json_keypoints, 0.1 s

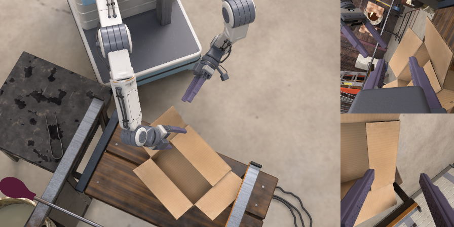R 850 -118 245, 4 61 -79, -29 76 57, 71. L 715 -16 218, 59 -79 -15, -47 -18 -87, 36. Camera 1232 -369 1802, -29 16 -94, 37 93 5
{"right": {"points": [845.5, -190.8, 339.8, 863.9, -152.4, 218.8, 837.1, -82.8, 270.9]}, "left": {"points": [644.2, 79.1, 236.5, 702.1, -21.0, 193.9, 728.2, -10.9, 242.5]}}

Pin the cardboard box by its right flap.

{"right": {"points": [845.4, -190.6, 313.8, 864.0, -152.4, 192.7, 837.1, -82.8, 244.7]}, "left": {"points": [644.3, 79.1, 209.3, 702.1, -21.0, 166.7, 728.3, -10.9, 215.3]}}
